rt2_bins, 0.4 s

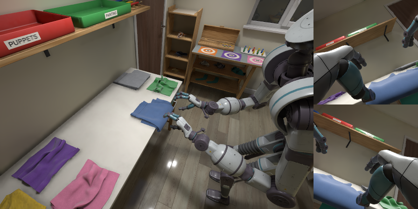R 593 -87 881, 87 19 -45, 47 -3 88, 85, tips 21 5 153, 30 111 155, 6 111 155. L 596 113 877, 86 -23 -46, -47 0 -88, 85, tips 21 -5 153, 30 -111 155, 6 -111 154. Base. Camera 438 768 1649, 27 -68 -68, -92 -40 4

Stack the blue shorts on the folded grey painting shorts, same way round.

0 116 128 89 127 82 127 71 128 128 128 128 128 128 128 128 128 115 128 88 127 83 128 72 128 128 128 128 128 128 128 128 128 128 128 128
